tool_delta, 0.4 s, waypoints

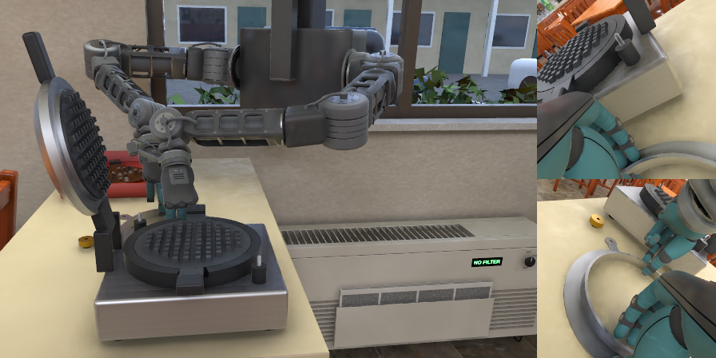R -233 392 1036, -1 100 0, 32 0 -95, 18, tips 15 30 124, 24 62 126, 7 63 125, -10 40 66. L -177 393 876, 0 100 0, -33 0 94, 14, tips 15 -32 125, 24 -60 126, 6 -62 125, -10 -41 66. Base. Camera 1261, 1 29 96, 100 -2 0

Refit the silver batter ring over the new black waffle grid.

R500500501500500500486t500506500i500491500m500492500r500500500 L500500500500500500486t500491500i500510500m500508500r500500500 B500500500
